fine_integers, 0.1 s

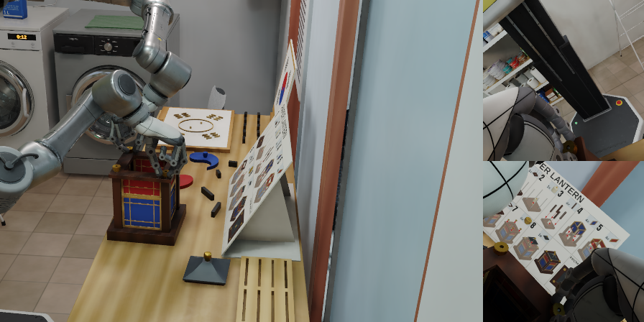R 580 -58 195, 0 0 -100, 98 21 0, 10, tips 16 35 134, 27 63 136, 7 60 134, -11 46 60. L 463 63 195, -1 0 -100, 98 21 -1, 10, tips 16 -37 134, 26 -66 136, 6 -59 134, -11 -47 60. Base. Camera 848 -1397 842, -6 91 -41, 100 9 4
58048,-5750,19526,19716,24403,-9,1005,1606,3545,13421,2716,6337,13576,686,6003,13407,-1065,4610,6047,46341,6318,19524,-19741,-24398,76,965,1632,-3706,13421,2631,-6645,13607,625,-5936,13353,-1106,-4703,6014,0,0,0

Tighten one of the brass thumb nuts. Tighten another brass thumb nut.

57939,-5578,19568,19614,24510,-12,1007,1632,3583,13377,2716,6437,13576,665,6047,13373,-1062,4537,6090,46329,6508,19552,-19662,-24532,3,969,1665,-3773,13362,2639,-6665,13582,607,-6020,13322,-1104,-4643,6004,-14,-2,-1
